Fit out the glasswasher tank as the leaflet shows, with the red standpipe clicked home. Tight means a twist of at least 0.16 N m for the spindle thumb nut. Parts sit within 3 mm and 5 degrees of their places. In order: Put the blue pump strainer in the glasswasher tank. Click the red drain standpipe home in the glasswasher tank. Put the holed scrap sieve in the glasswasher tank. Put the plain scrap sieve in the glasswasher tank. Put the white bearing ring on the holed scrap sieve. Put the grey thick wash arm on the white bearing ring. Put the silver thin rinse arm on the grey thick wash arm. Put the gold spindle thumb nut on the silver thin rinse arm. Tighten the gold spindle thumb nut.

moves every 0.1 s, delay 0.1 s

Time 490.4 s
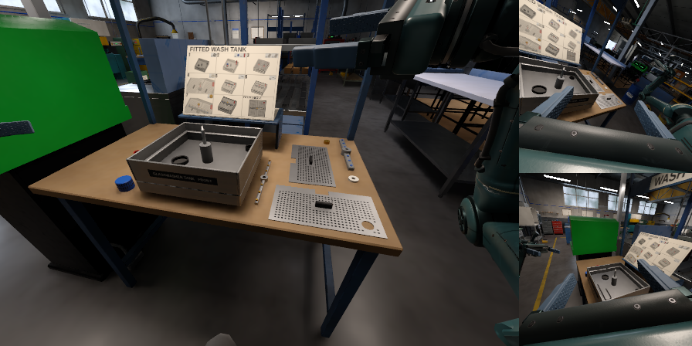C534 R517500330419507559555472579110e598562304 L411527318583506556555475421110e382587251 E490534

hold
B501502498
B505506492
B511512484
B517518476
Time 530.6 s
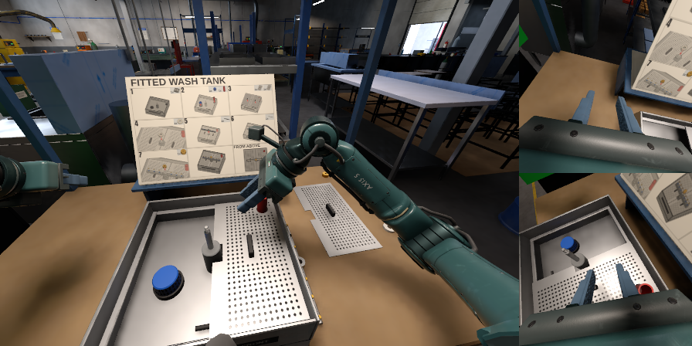C534 R488576331434575503504499600038e580580306 L396566337487563576599500517040e370571241 E490534

hold
hold
hold
R500497500e500497500 L500497500e500497500
R500490500e500490500 L500490500e500490500
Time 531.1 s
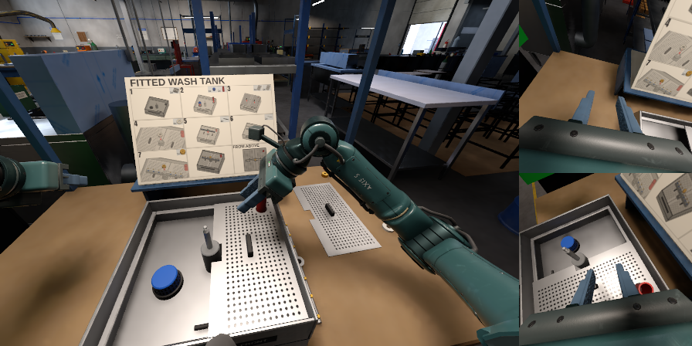C534 R488576331434575503504499600038e581580306 L396566337487563576599500517040e370571241 E490534

R500481500e500482501 L500481500e500482501
R500476500e499478502 L500476500e500479502
R500476500e499478501 L500476500e500479502
R500478500e500479500 L500478500e500479501
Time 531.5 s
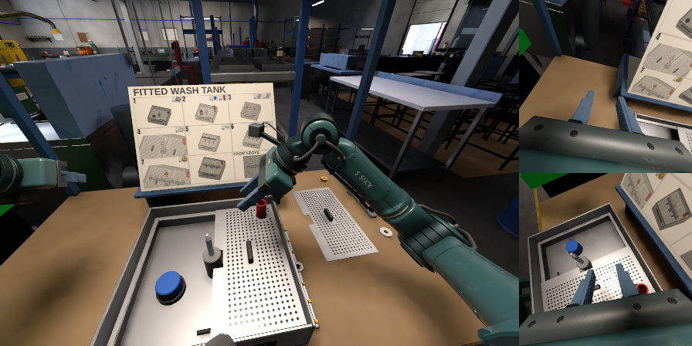C534 R488575331434575503504499600038e580581306 L396564337487563576599500517040e370572241 E490534

R500481500e500480499 L500481500e500480499
R500487500e502483497 L500487500e500482496
R500495500
L500499500
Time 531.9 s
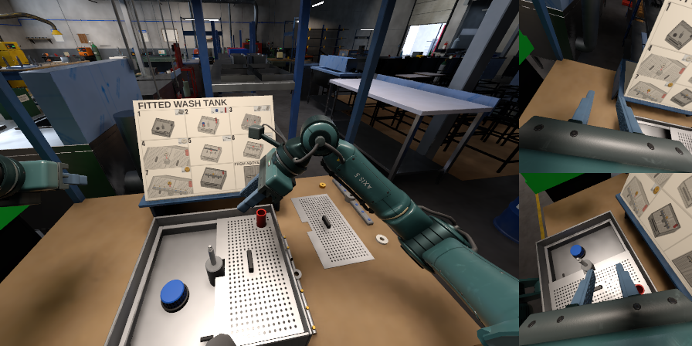C534 R488576331434575503504499600038e581581306 L396566337487563576599500517040e370572241 E490534

hold
hold
hold
E501503
E507520
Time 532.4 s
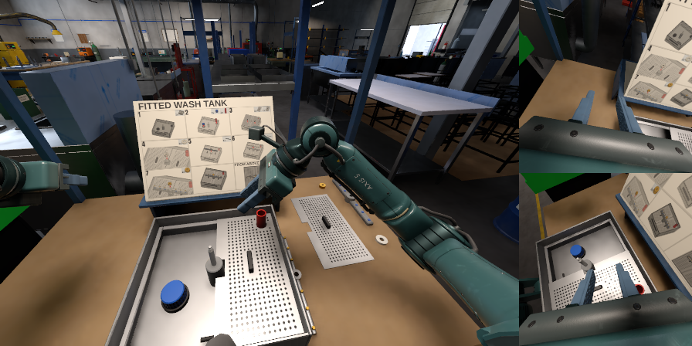C534 R488576331434575503504499600038e581580306 L396566337487563576599500517040e370571241 E490534

E516544
E522561
E521558
hold
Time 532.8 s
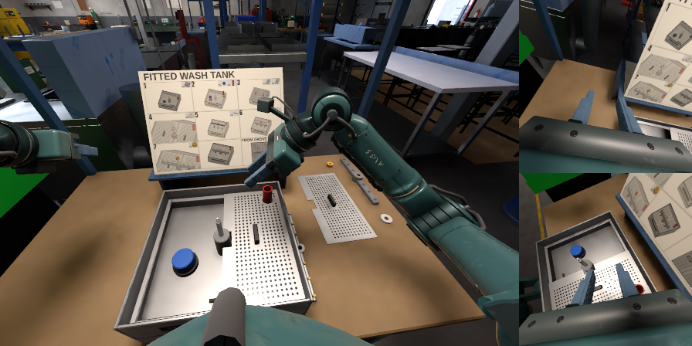C540 R492574332434575506508499600038e584578304 L400564341490563577599500513040e371569246 E492540

hold
hold
hold
hold
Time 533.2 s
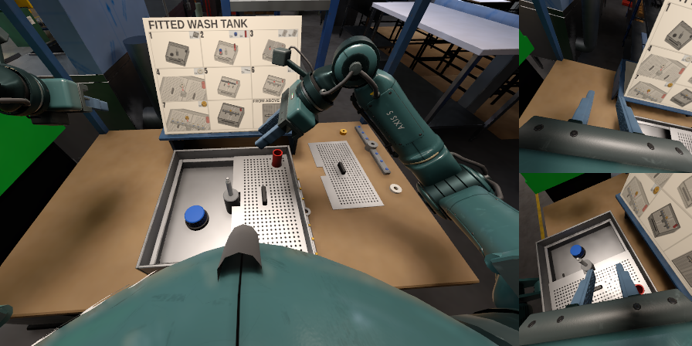C550 R498571334435575510514499599038e588574300 L407560348494563577600500507040e372566255 E496550

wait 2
R507503505500504498500
R515506510499508496500
R523510515499512495500
R529513519498515494500
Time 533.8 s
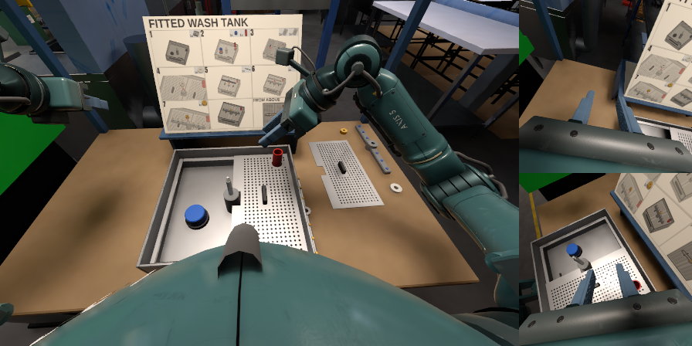C550 R500571335437577512518499598038e590574300 L407560348494563577600500507040e372565255 E496550

R532515520497516493500
R533515520497516493500
R534516519497517494500
R535516517497517494500
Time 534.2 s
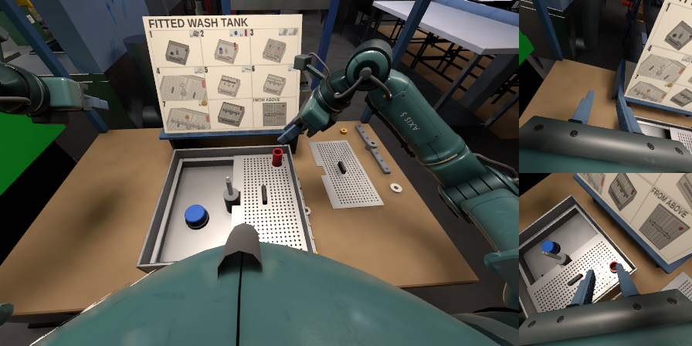C550 R515578345450583523542500591038e596572296 L407560348494563577600500507040e372565255 E496550

R536517515497517494500
R537518514497517495500
R539519513497517496500
R539519512497517496500
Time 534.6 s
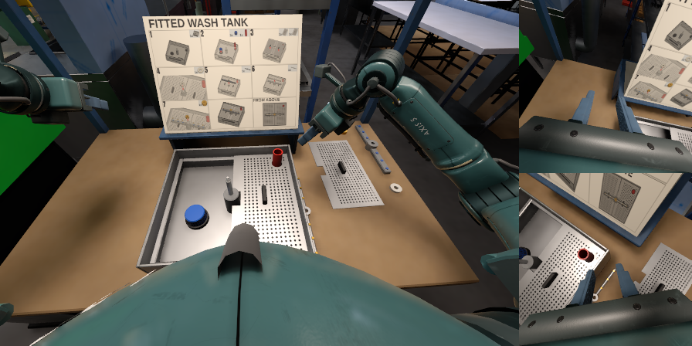C550 R531586352464588530564500577038e602572292 L407560348494563577600500507040e372565255 E496550

R539519510496518496500
R539521509496518497500e510503487
R538522508497518498500
R537524507498518498500
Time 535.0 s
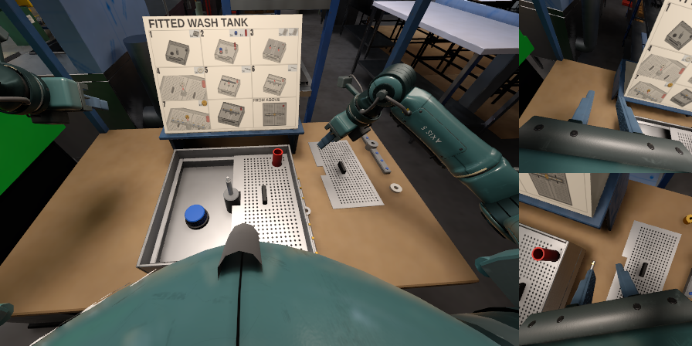C550 R548594356477591533582500557038e608572286 L407560348494563577600500507040e372565255 E496550

R535525506498518498500
R533525506498518499500
R531526506498518499500
R529528505498517499500
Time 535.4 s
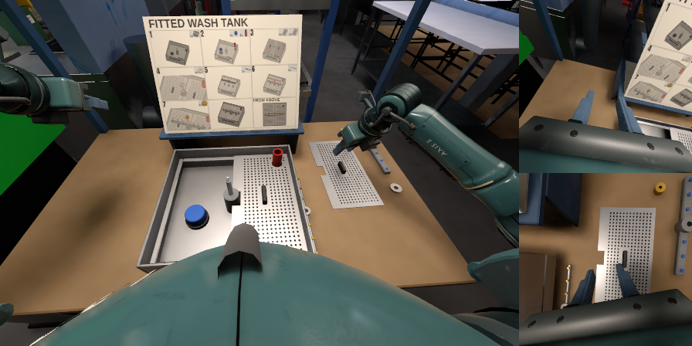C550 R563606359488593534595500532038e612573280 L407560348494563577600500507040e372565255 E496550

R523531506499514500500
R516531507500511500500
R508526506500506499500
R503519505500503499500
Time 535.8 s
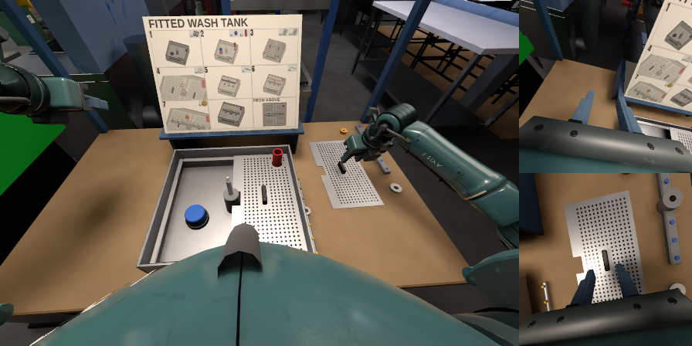C550 R573617362495594534599500513038e612576277 L407560348494563577600500507040e372565255 E496550

R500509503500501500500
hold
R500500500
hold
hold
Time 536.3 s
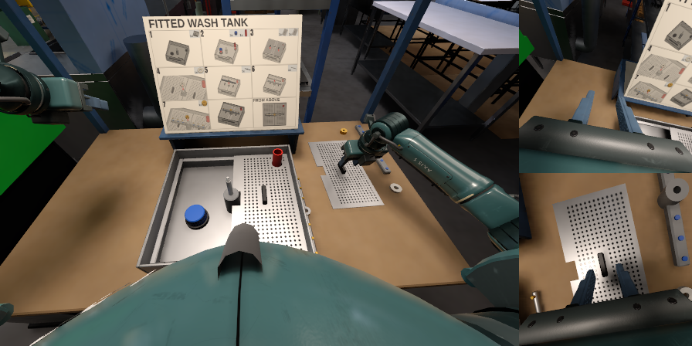C550 R574624364497594534600500508038e610578278 L407560348494563577600500507040e372565255 E496550

R498506503
R495513507500499500500
R495516507
R497515506
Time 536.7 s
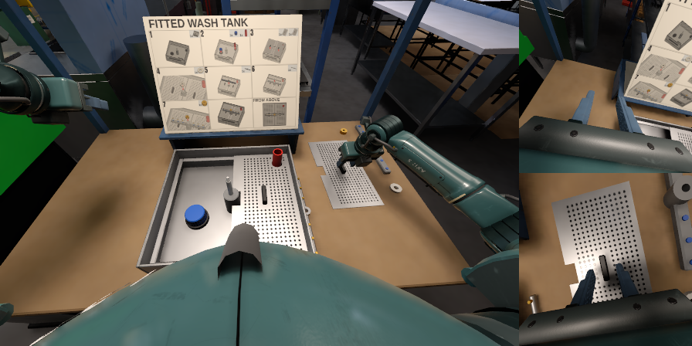C550 R573627366497594534600500509038e609579279 L407560348494563577600500507040e372565255 E496550

R499514504
R499511503
R499506501
R500502500
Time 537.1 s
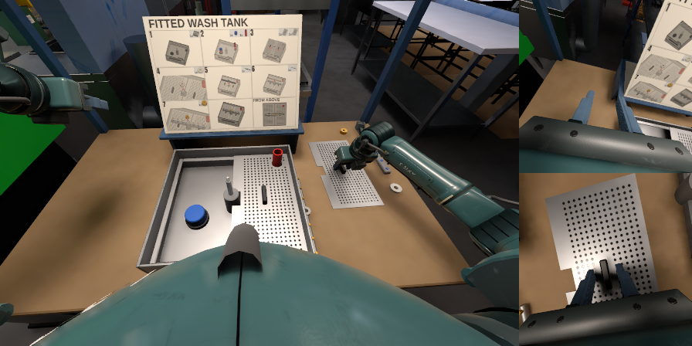C550 R572633367497594534600500509038e606581280 L407560348494563577600500507040e372565255 E496550

hold
R501500500500500500462
hold
hold
hold
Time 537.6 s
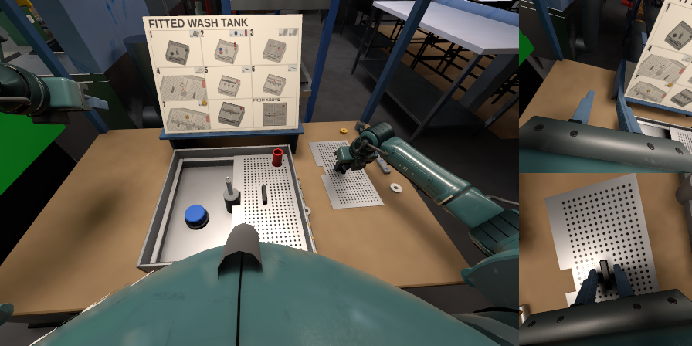C550 R572633367497594534600500509030e606581280 L407560348494563577600500507040e372565255 E496550

hold
hold
hold
hold
R500488500500499500500
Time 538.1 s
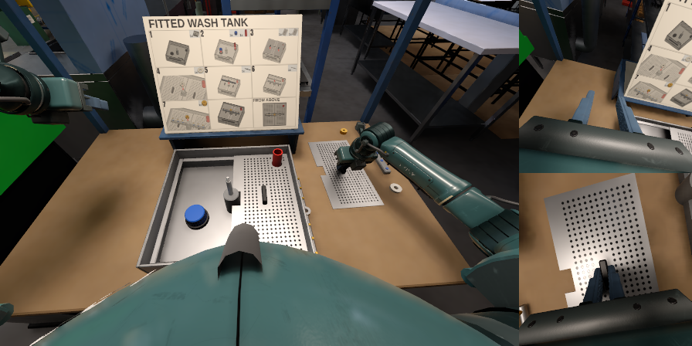C550 R572633367497594534600500509011e606581280 L407560348494563577600500507040e372565255 E496550

R501474499500498500500
R504457497501492500500
R507449493500486500500
R510446491500483500500
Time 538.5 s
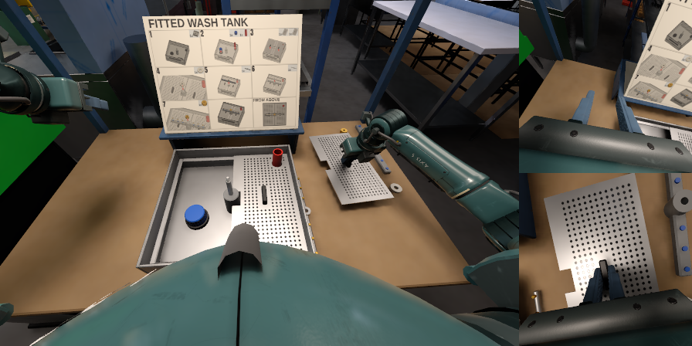C550 R573623366495594534599500515011e609577280 L407560348494563577600500507040e372565255 E496550

R510447490500482500500
R508450488501481500500
R506452487501481501500
R501457486500481501500
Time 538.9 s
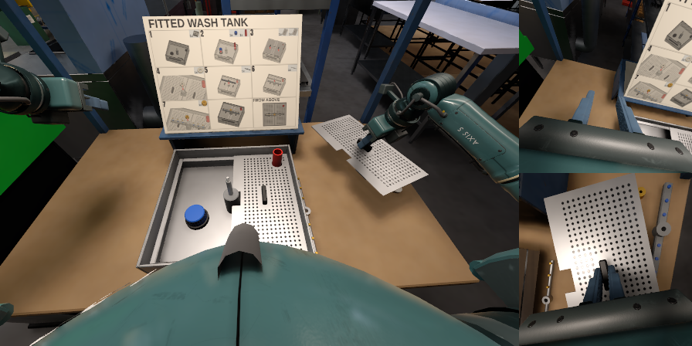C550 R578599361485594531589500545011e616567278 L407560348494563577600500507040e372565255 E496550

R496461484500481500500e505489499
R489467482501481500500
R484473480501482501500
R479479477501482501500
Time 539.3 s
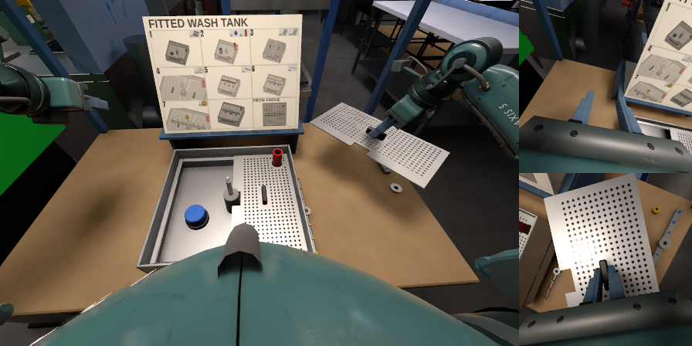C550 R576584354477594526575500566011e619562277 L407560348494563577600500507040e372565255 E496550

R473483475501481501500
R467488473501481501500
R462493472500481502500
R460496473500481502500
